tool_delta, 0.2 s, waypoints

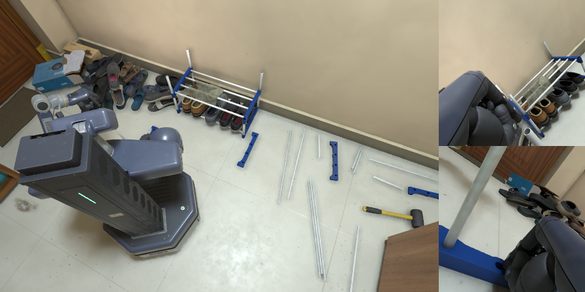R -619 1554 873, -45 88 17, -73 -47 50, 0, tips 21 44 81, 17 47 124, 6 44 75, -10 40 67, -22 39 60. L -661 992 794, 40 89 19, -70 44 -56, 0, tips 21 -44 80, 17 -47 124, 6 -44 75, -10 -40 67, -22 -38 60. Base. Camera 1586, -5 88 48, 100 5 0

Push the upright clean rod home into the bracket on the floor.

R499484511504499501500t500500500i499496498m500500500r500500500l500500501 L499500501t500500499i500499500m500500500r500501500l500500501 B500500500
